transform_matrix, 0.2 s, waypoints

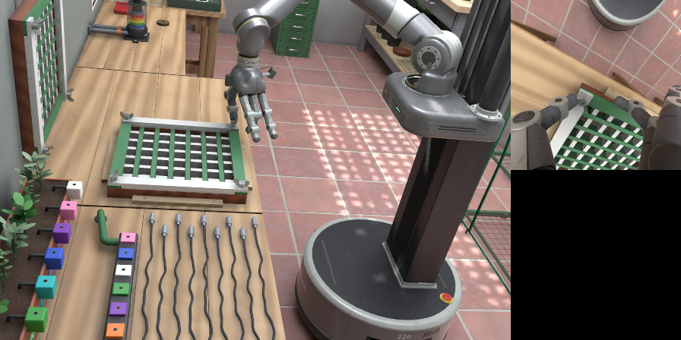R 613 59 851, -2 5 -100, -46 89 5, 62, tips 0 -43 170, 30 122 159, 0 43 173, -30 124 157. Base. Camera 805 1473 1600, -15 -83 -54, -99 9 13
matrix: -0.887 -0.461 -0.022 0.613 -0.462 0.886 0.045 0.059 -0.001 0.050 -0.999 0.851; gripper: 0.062; thumb: 0.000 -0.043 0.170; index: 0.030 0.122 0.159; middle: 0.000 0.043 0.173; ring: -0.030 0.124 0.157
base: 0.000 0.000 0.000

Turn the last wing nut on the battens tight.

matrix: -0.857 -0.514 -0.025 0.588 -0.515 0.856 0.044 0.074 -0.001 0.050 -0.999 0.851; gripper: 0.063; index: 0.030 0.126 0.156
